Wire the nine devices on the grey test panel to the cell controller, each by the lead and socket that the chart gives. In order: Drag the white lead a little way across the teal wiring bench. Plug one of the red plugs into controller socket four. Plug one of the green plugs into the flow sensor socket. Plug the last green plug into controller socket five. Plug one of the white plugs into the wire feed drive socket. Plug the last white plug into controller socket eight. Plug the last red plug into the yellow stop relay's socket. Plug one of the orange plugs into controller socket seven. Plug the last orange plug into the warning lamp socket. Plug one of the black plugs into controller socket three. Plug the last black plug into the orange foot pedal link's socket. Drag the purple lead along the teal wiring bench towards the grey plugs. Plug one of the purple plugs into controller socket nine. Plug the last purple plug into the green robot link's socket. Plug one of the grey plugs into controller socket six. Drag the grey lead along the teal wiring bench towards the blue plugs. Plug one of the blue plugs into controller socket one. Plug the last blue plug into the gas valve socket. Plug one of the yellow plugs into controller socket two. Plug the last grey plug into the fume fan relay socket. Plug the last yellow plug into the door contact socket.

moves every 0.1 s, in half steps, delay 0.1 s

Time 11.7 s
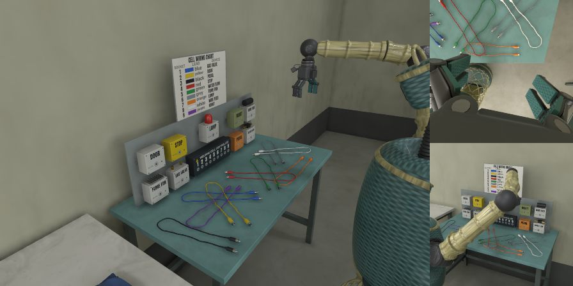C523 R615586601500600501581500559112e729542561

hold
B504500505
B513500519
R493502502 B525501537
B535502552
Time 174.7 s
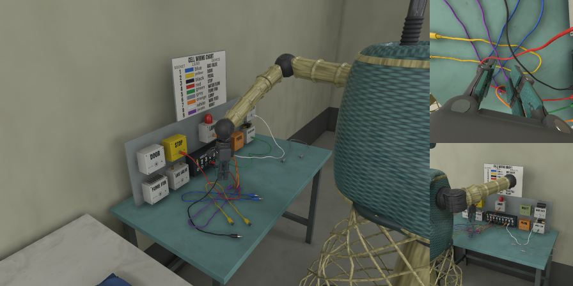C523 R504662528493600497462500593031e587550601

R503498440499430502500e473502478
R504500438500432500500e472508478
R501498439498432499500e470504475
R503500440498432499500e469504473
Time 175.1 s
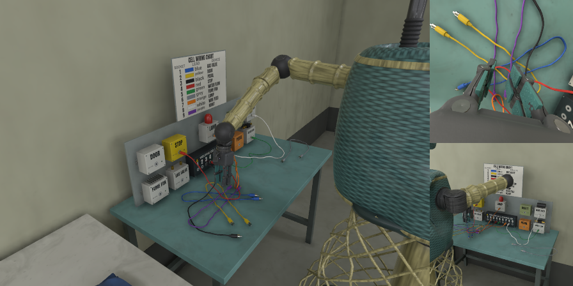C523 R504662515495600494421500562031e581550596

R503500440500430500500e469512473
R504498438499430502500e468510470
R503502440497432501500e467508468
R503500440498432499500e465508465
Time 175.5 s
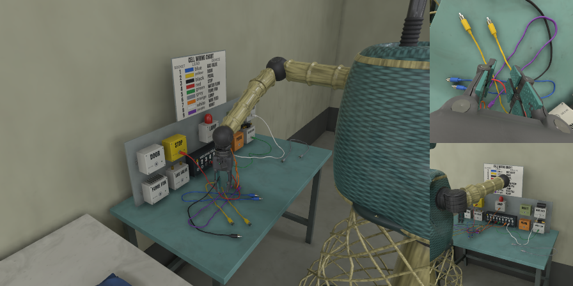C523 R505662502499600492401500514031e574552590

R503498440500430500500e464508463
R504500438500432500500e466510463
R503500440498432499500e467510461
R503500440498432499500e465508459
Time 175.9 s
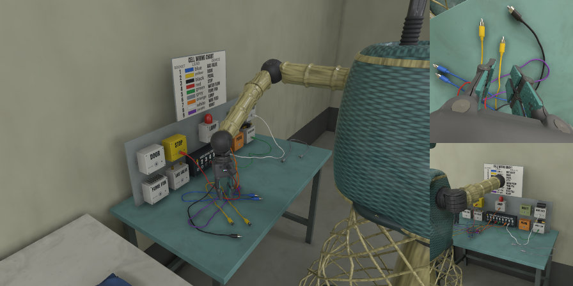C523 R506662491503600492405500469031e568553584

R503502440499430502500e466508457
R504510438499430502500e462514449
R505522434498432499500
R503530435498434499500
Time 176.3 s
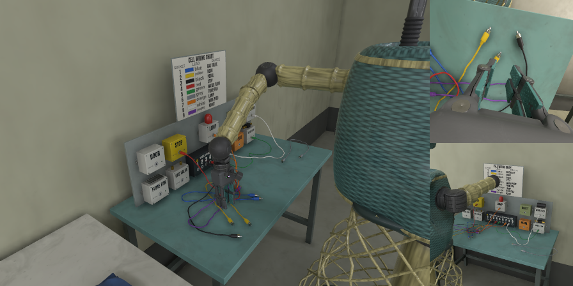C523 R507663477507600494433500426031e561556574

R502542437500436500500
R504544444500446500500e471540448
R503538454499458502500e479542461
R502528469499472502500
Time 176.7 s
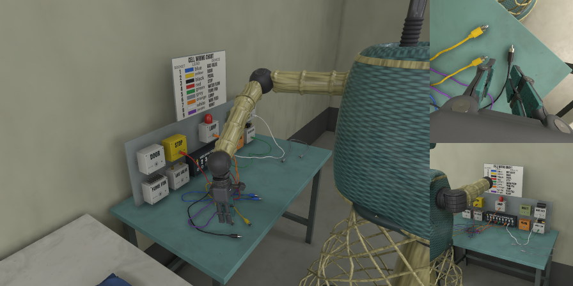C523 R508671464510599498473501404031e553562561

R502518482500482500500
R499502491
hold
hold
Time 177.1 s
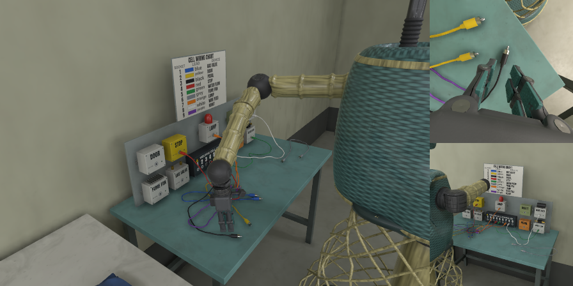C523 R508675459510600499488500401031e550565557

hold
R500510500
R502524501
R501540503
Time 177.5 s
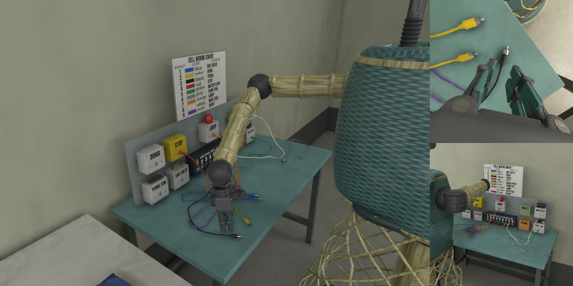C523 R508676459510600499488500401031e550565556

R499550502
R500544500e502532494
R500530500499502502500e504526499
R502514501e502508501
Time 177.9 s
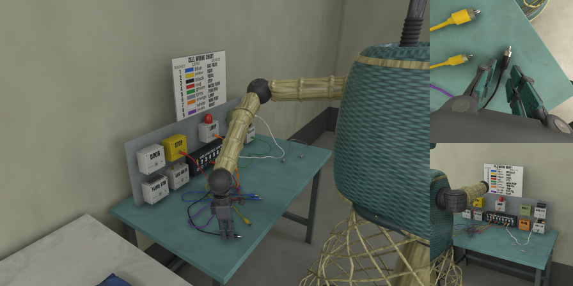C523 R508685459510599499488500401031e550571555

R502506501
R500506500501500498469
hold
hold
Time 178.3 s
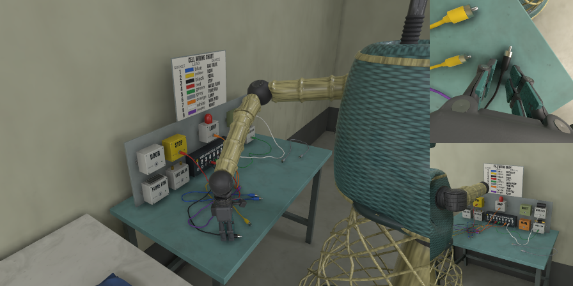C523 R508687460509600499487500401026e550571554

hold
hold
hold
R502496501
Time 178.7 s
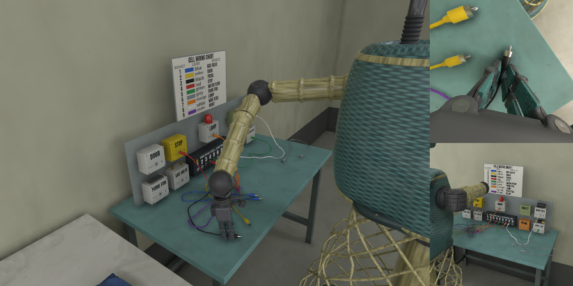C523 R508687459509600499487500401014e550572554

R500484500
R491464495500504500500
R479446489500512500500e499478502
R460436476500526500500
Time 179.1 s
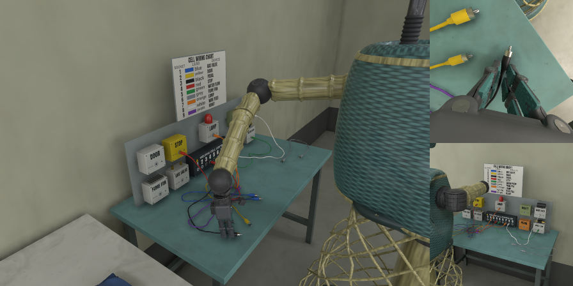C523 R507683459509600499486500401014e550569554

R441430469500538500500
R431422468500544500500e483468469
R426412475500548500500e489464477
R427406490500550500500e494458487
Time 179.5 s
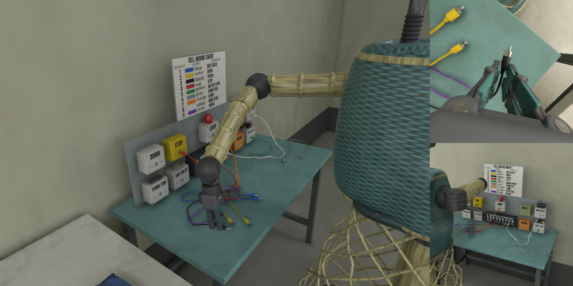C523 R496668453509600497462500408014e548563550

R431402504499548502500
R439408513500546500500e503454503
R443408519500542500500e503454503
R454428516500536500500e502466501
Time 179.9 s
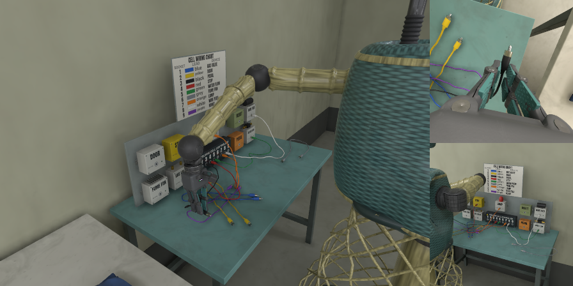C523 R481647453507600493431500427014e547553548

R464444513502528501500e499470496
R478464509502518501500
R486476504500510500500
R495490503500506500500
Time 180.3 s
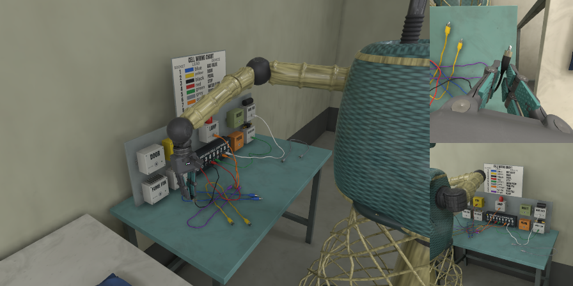C523 R473634456505600492417500444014e547546548

R497498501500502500500
R500500500
hold
hold
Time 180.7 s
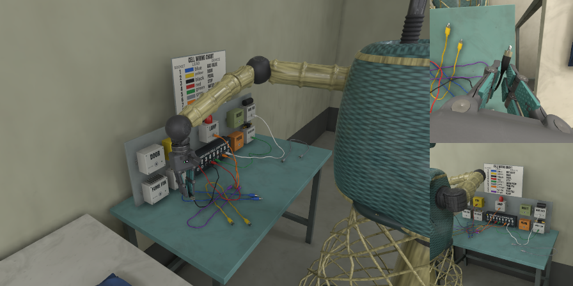C523 R472633457505600492416500446014e547545548

R503490503
R505482510500504500500
R517484531500514500500e518486535
R532490555500526500500e529484558
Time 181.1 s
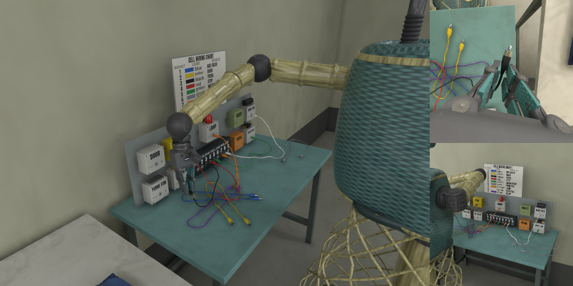C523 R474631459505600492414500450014e549543552

R548496584500536500500e547478585
R559498602498544499500e560472598
R564498610499548497500e571472604
R565498613501550498500e574476599
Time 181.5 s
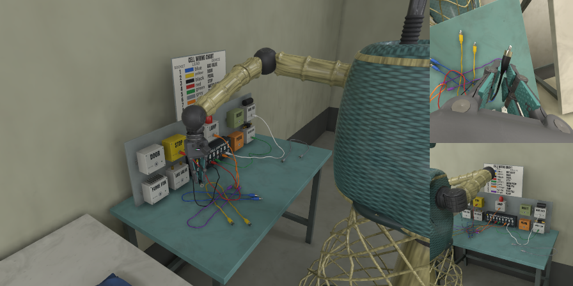C523 R485630480501600490402499479014e561537572

R565500615501550498500e580476594
R566500617499552497500e588470591
R566498617499552497500e591472586
R566498617501552498500e595476581
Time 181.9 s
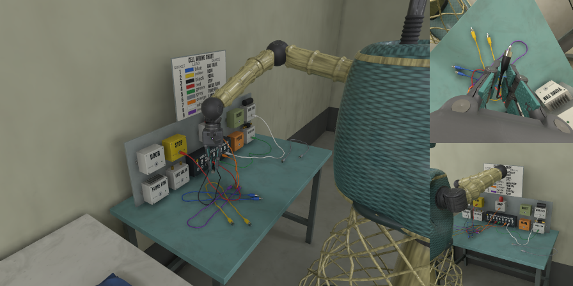C523 R498630502498599490401499512014e575533587

R567500615501550496500e597482575
R565500613501550496500e601482570
R565498615501552498500e604482562
R565498615501552498500e609486560
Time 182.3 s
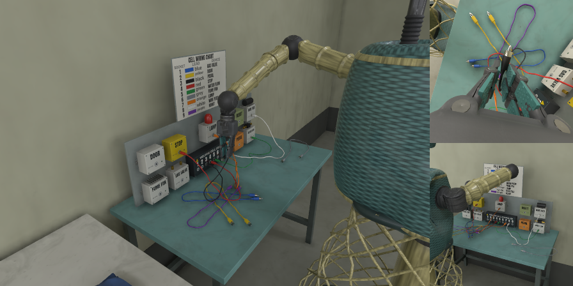C523 R512630527495599491413500549014e596528604

R567498615501550498500e611488554
R567500615501550498500e612490548
R568500611503550499500e612494542
R571500608503552499500e612498536
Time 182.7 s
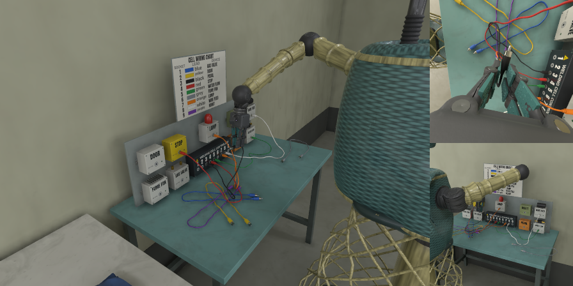C523 R526629552492599493437500578014e621526616

R571506608501552498500e614504532
R569516608501552498500e607510526
R558534610501552498500e588520519
R545548612501552498500e573526516
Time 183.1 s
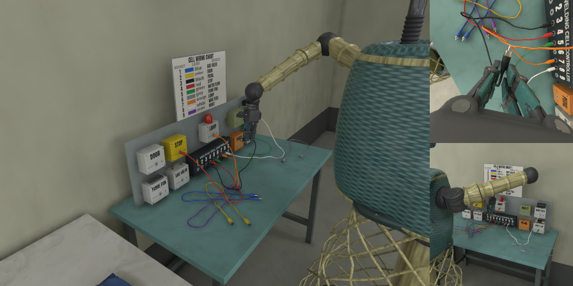C523 R542633579490599497477501597014e650529625

R538558612503552499500e559532513
R537562610503552499500e549536510
R535562611503550499500e544534508
R535562611502550501500e536534506
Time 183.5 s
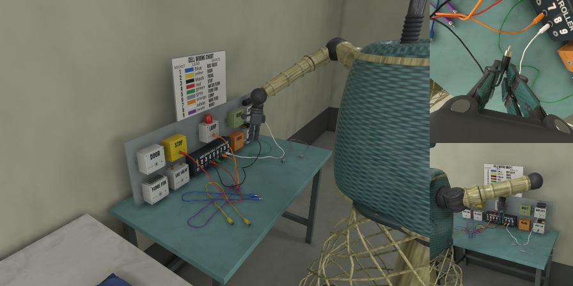C523 R551646603490600501515501599014e662536627

R535562611502550501500e534530505
R533562610502550501500e524528504
R521562606503544499500e505532504
R507564599503536499500
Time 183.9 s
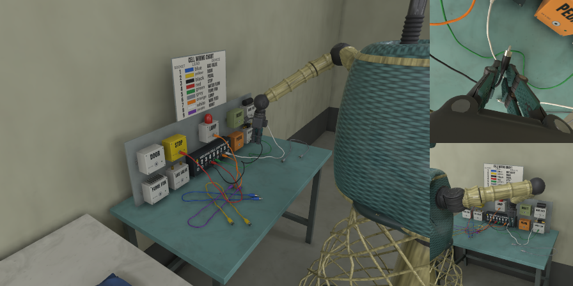C523 R557660627491600504549501587014e667543628

R489562589502524501500
R473558580502514501500
R468550565e449532500
R466542552e458534499
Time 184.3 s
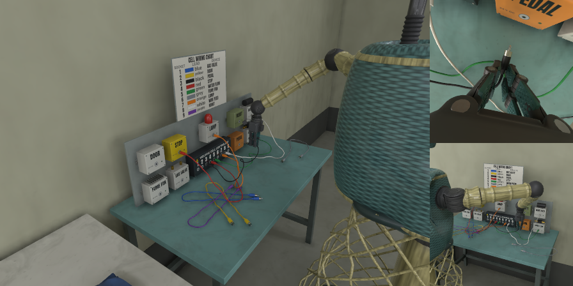C523 R554673645492600505560501580014e658550628

R471530535
R480518521
hold
R494500500
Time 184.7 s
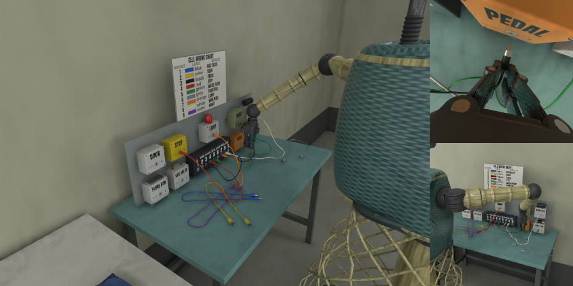C523 R550677650492600506560500580014e653554628

hold
hold
hold
R501498498
hold
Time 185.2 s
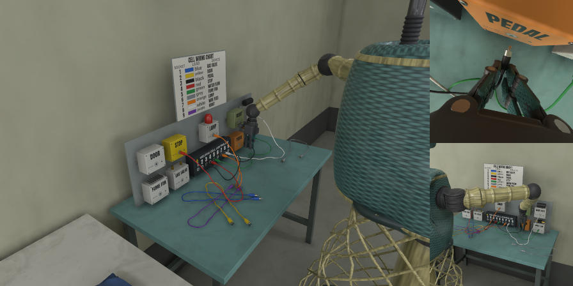C523 R549677650492599506560500580014e653554628

hold
hold
R491498501502502501500
R484498505
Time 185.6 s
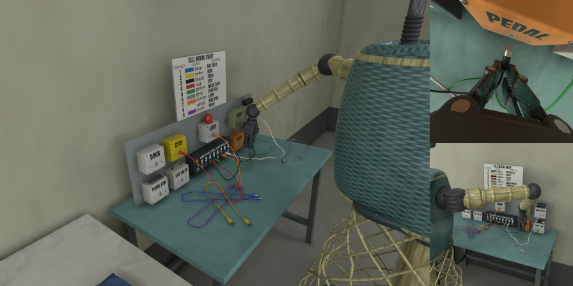C523 R549677650492599506560500580014e653554628

R479498506502502501500
R481498506
R484498509
R486498510
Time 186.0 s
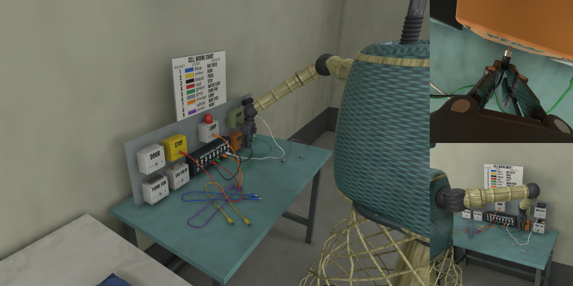C523 R545677652492599507561500579014e648554627

R486500510
R485500512501502503500
R484500509
R490498505
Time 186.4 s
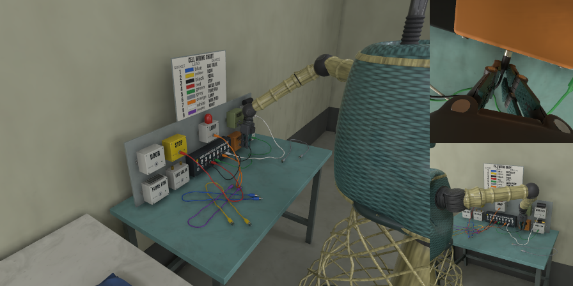C523 R543677653492599506561500579014e647555627

R497498501
R503498499e512502502
hold
hold
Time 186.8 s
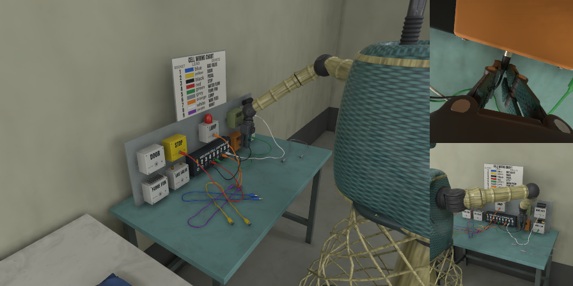C523 R543677653491599507561500579014e648555627

hold
R501498498500500500510
R501498498500500500509
hold
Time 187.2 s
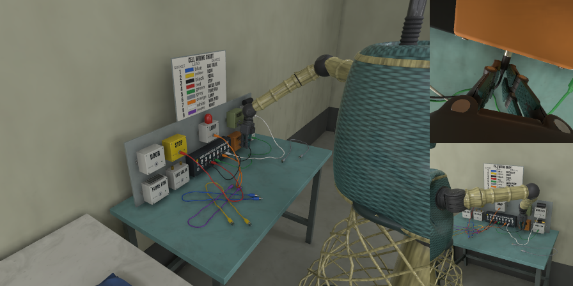C523 R544677653491599507561500579023e648555627

hold
hold
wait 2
R501488498
R503476497
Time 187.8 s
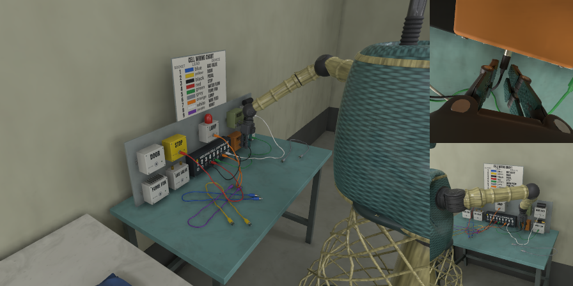C523 R544677653491599507561500579023e648554627

R506460487
R512448470500500500504e533470503
R521452437e539468503
R529466406500500500503e542466501
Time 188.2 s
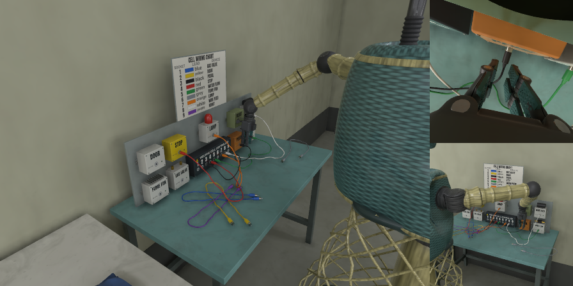C523 R545669650491599507561500579027e652550628

R530476386499500497500e532472500
R524474377499498497500e522474499
R511478373497496497500e499480497
R497482370496496494500e476482496
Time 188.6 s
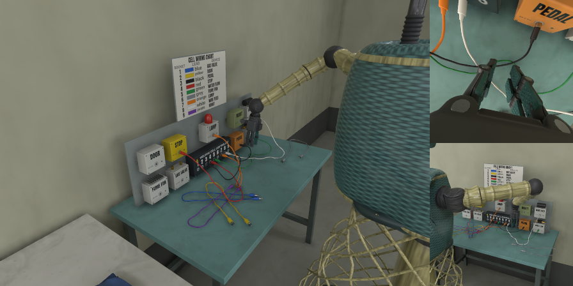C523 R551663628491599507561500579030e659543628

R480486371494494492500e445488494
R471490374492494491500e431490492
R467492373492494491500e422490488
R466492375492492491500e417492485
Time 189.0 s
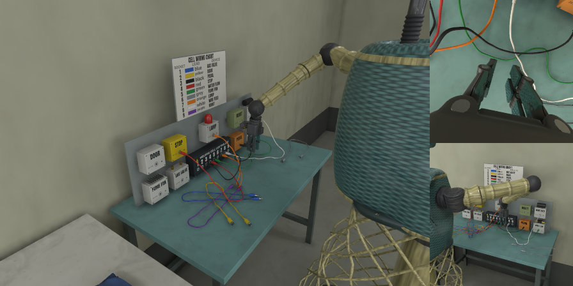C523 R547660597496600503558500582030e646540626

R461490377494492492500e410494480
R454492379494494492500e403498476
R441496385494494492500e393502468
R431498392494492492500e390506463
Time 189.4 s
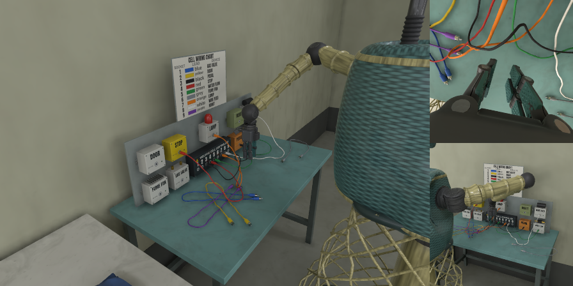C523 R540658574501600500554500584030e631539622

R428502394494492492500e388514456
R428502394494494492500e390516450
R429504392494494494500e392522445
R428504394494494494500e396522440
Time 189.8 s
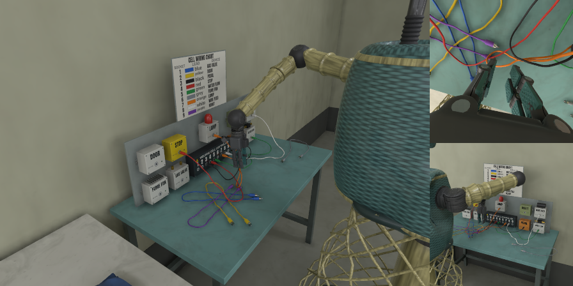C523 R525658551508600497549499587030e606541613

R430504394496492492500e403522438
R431506392496492492500e405530432
R431504392496494494500e408530427
R431506392494494494500e412530422
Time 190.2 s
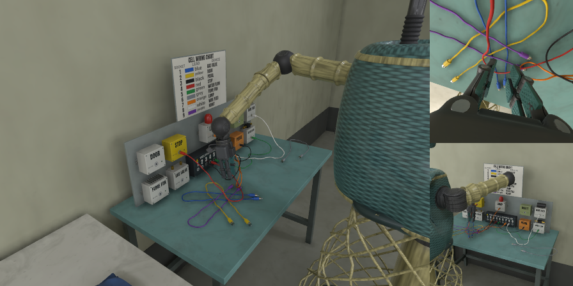C523 R510659527514599494544499590030e584546598

R433506393496494492500e416532417
R431506392496494492500e420536412
R433512393496494494500e424536407
R434518395496494494500
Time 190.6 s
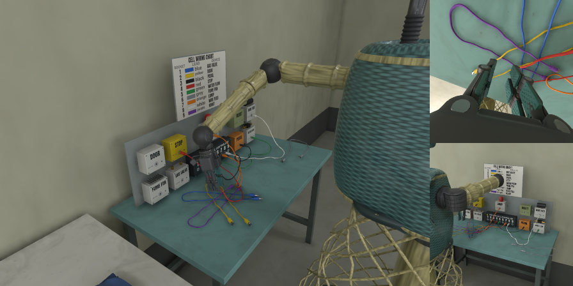C523 R495661504521597491540499592030e565553580

R439528399497494495500e436546401
R446544408497494495500e446560404
R457546427499496497500e460554419
R468540445498498499500e471542435
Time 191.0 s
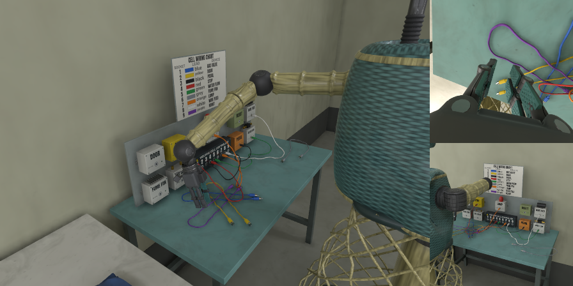C523 R482667482527596490536500593030e552564558

R482530465e484530461
R489518482499498502500e492516478
R496510492e498508493
hold
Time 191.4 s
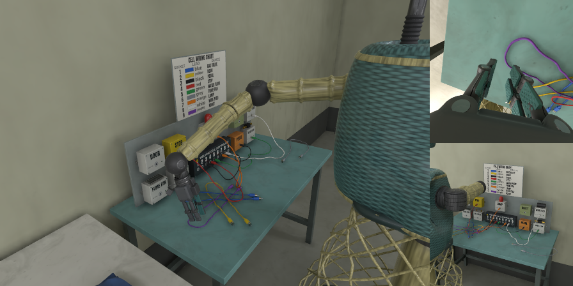C523 R477674473528595490534500594030e547571548

hold
hold
hold
hold
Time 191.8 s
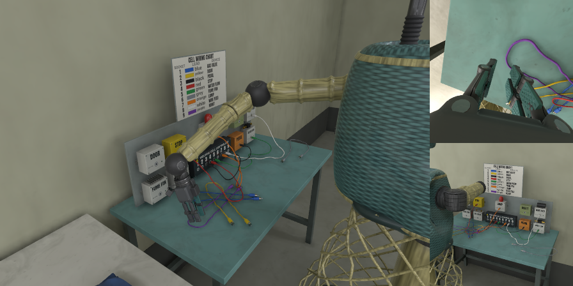C523 R477674473528596490534500594030e547571548

R499500502
R499502502
hold
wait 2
R501510503500502500496
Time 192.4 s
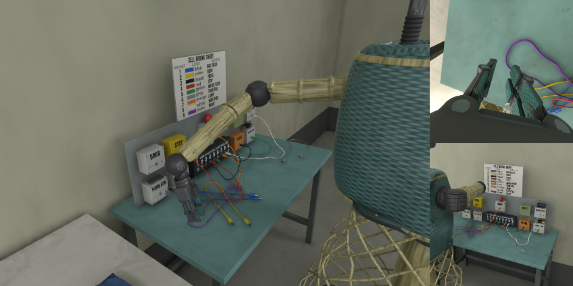C523 R477674473528596490534500594030e547571548

R501524503500506500488
R503540503500506500500
R504548501500506500500e502532494
R502542501e502532494
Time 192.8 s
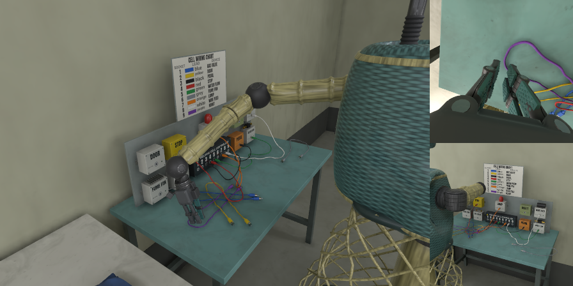C523 R477679474527596489537500593018e547574548

R500530500e499522491
R500514500e499510496
hold
R500504500500500500482
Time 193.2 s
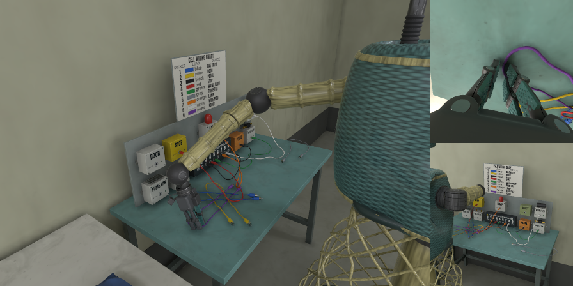C523 R477685474527596488539500592018e548578546

hold
hold
hold
hold
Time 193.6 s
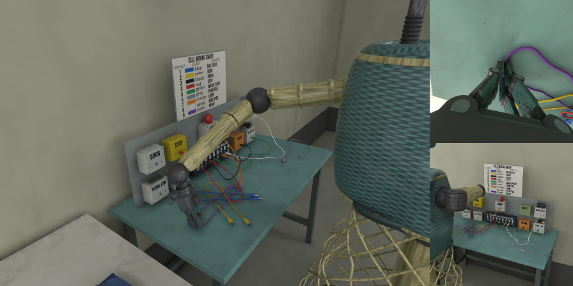C523 R477686474527596489539500592004e548578546

hold
hold
R501492498
R501478498
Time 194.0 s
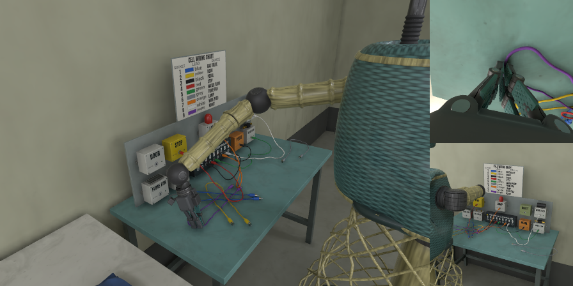C523 R477686474527596489539500592004e548578546

R497452495
R495432490e496460505
R486418478e493456496
R479412468e489456484
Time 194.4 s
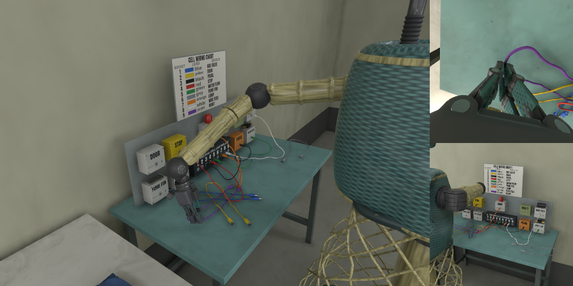C523 R477677472527596489539500592004e547572547

R477410463e487454477
R479408463e490454480
R487404470e491450484
R492402480e496446492
